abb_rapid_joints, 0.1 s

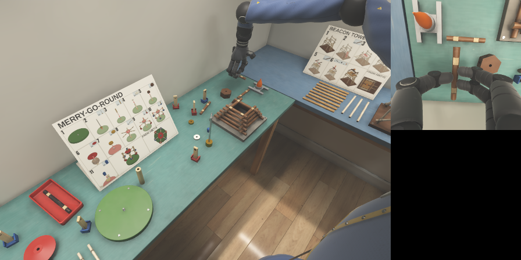R joints 107 25 -128 60 -71 28 21, 995 -345 87, 0 0 -100, -23 97 0, 7, tips 0 -17 159, 15 12 160, -15 12 160. Torso joints 568. Base. Camera 206 468 783, 57 -39 -72, -55 -84 1
MoveAbsJ [107.0,25.4,-127.7,59.6,-70.7,27.8,21.1], vmax, fine, tool0;
g_MoveTo 6.6;
Set_thumb [0.0,-16.8,159.1];
Set_index [15.2,12.3,160.3];
Set_middle [-15.2,12.2,160.4];
Set_torso [568.5];
Set_base [0.0,0.0,0.0];

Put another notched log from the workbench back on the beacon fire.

MoveAbsJ [110.2,26.8,-126.8,65.0,-72.4,27.3,23.6], vmax, fine, tool0;
g_MoveTo 0.0;
Set_thumb [0.0,-10.8,156.0];
Set_index [15.2,7.4,158.1];
Set_middle [-15.2,7.4,158.2];
